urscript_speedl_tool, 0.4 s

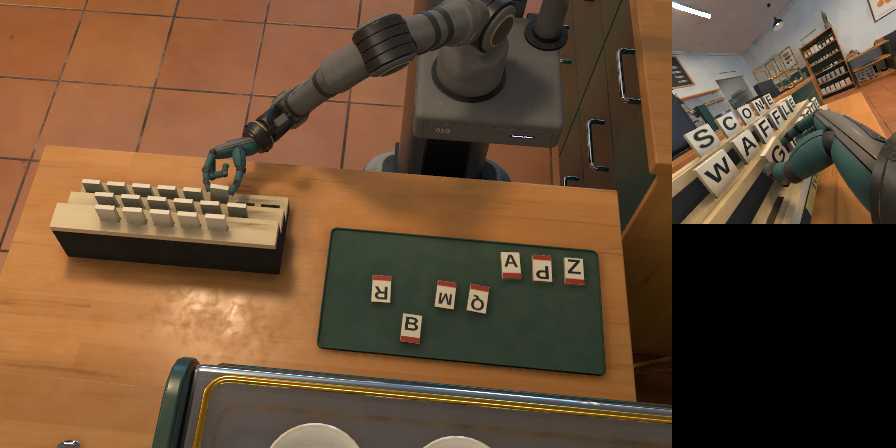R -223 1260 824, -12 20 -97, -99 -13 10, 18, tips 13 18 105, 13 60 105, 6 37 53. Base. Camera 1334, -1 86 51, 100 1 0

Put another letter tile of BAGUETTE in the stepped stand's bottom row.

speedl(in_tool([-0.015, -0.004, 0.004, 0.02, 0.01, 0.09]), a=5)
rq_move(245)
set_thumb([0.000, 0.000, 0.000])
set_index([0.000, 0.000, 0.000])
set_middle([0.000, 0.000, 0.000])
set_base([0.000, 0.000, 0.000])
